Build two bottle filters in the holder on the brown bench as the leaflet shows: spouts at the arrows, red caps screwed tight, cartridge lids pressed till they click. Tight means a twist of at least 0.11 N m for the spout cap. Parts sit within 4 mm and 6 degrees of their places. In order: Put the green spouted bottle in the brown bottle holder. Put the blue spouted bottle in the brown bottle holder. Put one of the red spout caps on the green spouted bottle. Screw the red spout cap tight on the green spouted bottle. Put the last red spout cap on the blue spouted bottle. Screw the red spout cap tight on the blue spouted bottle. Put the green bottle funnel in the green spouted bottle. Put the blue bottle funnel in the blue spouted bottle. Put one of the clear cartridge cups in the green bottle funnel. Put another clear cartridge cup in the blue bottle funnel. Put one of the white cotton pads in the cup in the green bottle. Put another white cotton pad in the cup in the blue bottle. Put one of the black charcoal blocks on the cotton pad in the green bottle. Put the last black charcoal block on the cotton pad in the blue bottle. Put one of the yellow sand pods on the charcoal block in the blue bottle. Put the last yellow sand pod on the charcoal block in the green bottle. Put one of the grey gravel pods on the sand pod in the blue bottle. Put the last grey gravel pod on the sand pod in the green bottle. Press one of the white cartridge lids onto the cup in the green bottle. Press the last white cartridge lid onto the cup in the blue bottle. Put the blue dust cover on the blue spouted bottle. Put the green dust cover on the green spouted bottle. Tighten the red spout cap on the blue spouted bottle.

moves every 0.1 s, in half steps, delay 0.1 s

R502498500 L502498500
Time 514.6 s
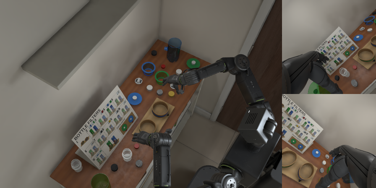C558 R543840468500600500420500560081t513490603i518589604m503589605r489590602l476588586e632807484 L506840389500600500580500440081t513510603i518411604m503410605r489410602l476412586e530816301

Lt500501500i500498500
Lt500507497i500492496m500495498r500498499
Lt500514493i500488493m500490494r500492496l500496497
R504500499 Lt499517489i500483489m500483488r500486492l499491493
Lt499514489i500485489r500485490l498485486
Lt500508493i500489491m500491493l498487488
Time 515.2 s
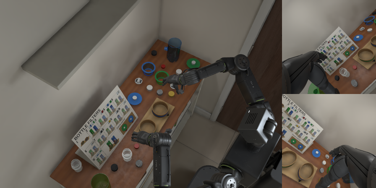C558 R543840468500600500420500560081t513490603i518589604m503589605r489590602l476588586e631807484 L505840389500600500580500440081t512526595i518399598m503398597r489400597l476408583e530816301

Lt501504496m500494496r500494495
Li500497496r500495495
Lt500500499i500500499m500499500r500499499
L489506492500506500500t500496503i500506504m500505504r500506504l501503503
L464516481500516500500t500496504i500505504r500505504e506510483
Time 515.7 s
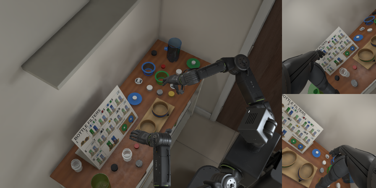C558 R543840468500600500420500560081t513490603i518589604m503589605r489590602l476588586e632807484 L505840389500600500580500440081t513531590i518391591m503390592r489390589l475398574e530816301

L432534466500528500500t500496504i500504504m500506504r500505504e511524467
L404552452500538500500t500497503i500504503m500505503r500503502e511536461
L385568440500542502500t500497501e509544465
L374574430502542502500t500497501e506550471
L372572421502540502500t500499500i500502501
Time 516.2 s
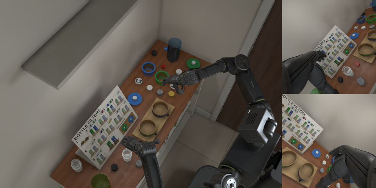C558 R543840468500600500420500560081t513490603i518589604m503589605r489590602l476588586e632807484 L490848381501600500566499425081t513525595i518399597m503398597r489398594l476403579e531820296

L370566415502536502500t500492505i500505503m500502501
L373562412500534502500t500499501i500499500m500500501
L376562408500530502500t500496502i500503501m500502501
L382566407499530504500t500503499i500497499m500499500
L388574406499528504500t500502499i500498499
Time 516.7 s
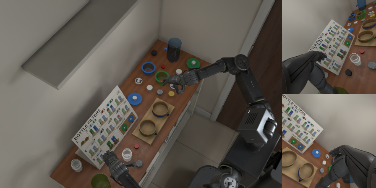C558 R543840468500600500420500560081t513490603i518589604m503589605r489590602l476588586e632807484 L466861365501600500546499411081t513520597i518402598m503400599r489398594l476403578e530827295

L405576412499524504500e470520556
L424572425500520502500e471522563
L451554449500514502500e474514555
L474532470
L491514489500504502500
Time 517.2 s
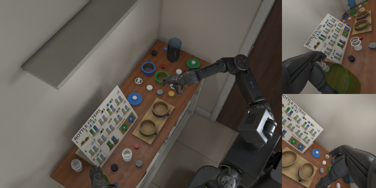C558 R543840468500600500420500560081t513490603i518589604m503589605r489590602l476588586e632807484 L449875350501600500533500405081t513522596i518399597m503399598r489398594l476402578e525831305

hold
R504498501
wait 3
L504496501
L506494501
hold
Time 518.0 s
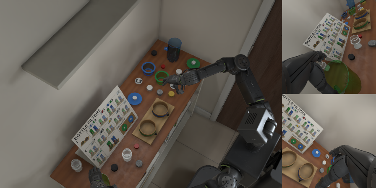C558 R543840468500600500420500560081t513490603i518589604m503589605r489590602l476588586e632807484 L448876349500600500532500405081t513522596i518399597m503399598r489398594l476402578e524832307

hold
hold
L506478503
L506462503
L505462505500502500500
L503478505500504500500
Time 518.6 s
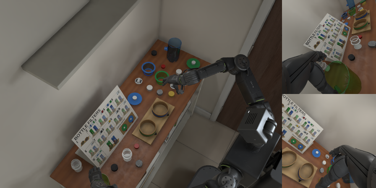C558 R543840468500600500420500560081t513490603i518589604m503589605r489590602l476588586e632807484 L448874350500600500532500405081t513522596i518399597m503399598r489398594l476402578e525831306

L502508502
L500530498
L501532496
hold
hold
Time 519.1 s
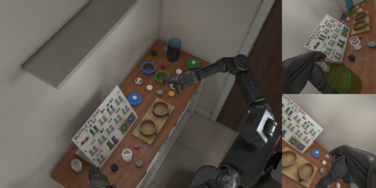C558 R543840468500600500420500560081t513490603i518589604m503589605r489590602l476588586e632807484 L448874350500600500530500405081t513522596i518399597m503399598r489398594l476402578e524832308

hold
L504498501
hold
hold
L502504500
L502510500500500502500t500498501i500502501m500502501r500502502l500501500
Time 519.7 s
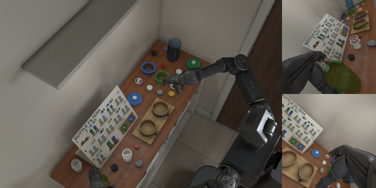C558 R543840468500600500420500560081t513490603i518589604m503589605r489590602l476588586e632807484 L448876350500600500530500405081t513522596i518399597m503399598r489398594l476402578e524832307

L502518500t500497502i500503502
L504524501t500499501i500502501r500501501
L504528501t500498501i500502501r500501500
L504528501t499500500i500499500
L504522501i500499500
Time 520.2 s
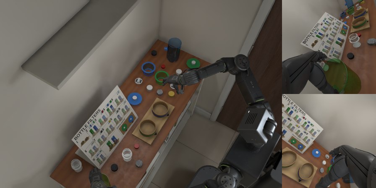C558 R543840468500600500420500560081t513490603i518589604m503589605r489590602l476588586e632807484 L448880350500600500530500405081t513520598i518402599m503400599r489400596l477405581e524834307

L504516501t500501500
hold
hold
L504500501
Lt500498501i500505503m500503502r500501501l499507505
Lt500491505i500511506m500508505r500507505l500510507
